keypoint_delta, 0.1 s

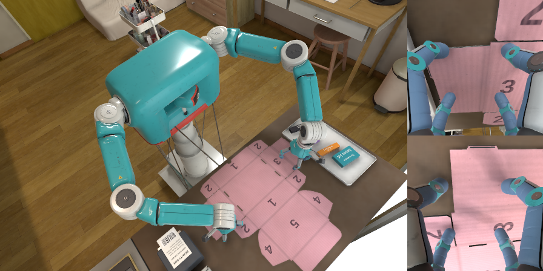R -55 960 234, -3 99 14, 9 -14 99, 81, tips 0 -48 124, 47 0 123, 0 47 123, -47 0 123. L 247 955 493, -14 99 5, -9 4 -100, 80, tips 0 47 123, 47 0 123, 0 -47 123, -47 0 123. Base. Camera 1739, -12 82 55, 99 14 0

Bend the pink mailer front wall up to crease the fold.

R483504509497502501500496509t500499500i500500500m500500500r500500500 L484500510500499496501499505t500500500i501500500m500499500r499500500 B500500500
